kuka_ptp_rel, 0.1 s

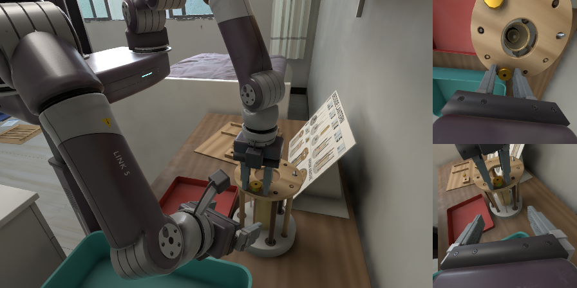R joints 13 57 57 31 -118 -67 -142, 508 -110 226, 5 82 -57, 100 -7 -1, 94. L joints -22 69 -4 82 0 33 -58, 509 6 226, -1 0 -100, 99 16 -1, 38. Torso joints 906. Base. Camera 666 -402 598, -46 72 -52, 86 51 -4

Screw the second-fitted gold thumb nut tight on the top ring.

L: PTP_REL {A1 -0.01, A2 -0.11, A3 0.30, A4 -0.26, A5 -0.02, A6 0.06, A7 12.06}
